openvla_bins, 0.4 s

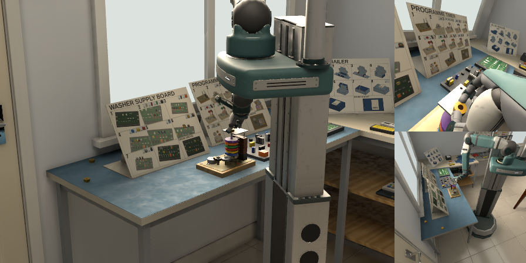R 133 1 2287, -35 79 50, 50 -29 82, 8, tips 18 31 107, 18 62 108, 6 45 63. Base. Camera 1625, -1 -95 -31

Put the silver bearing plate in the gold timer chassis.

128 131 130 128 128 128 0 128 128 128 128 128 128 128 128 128 128 128 128
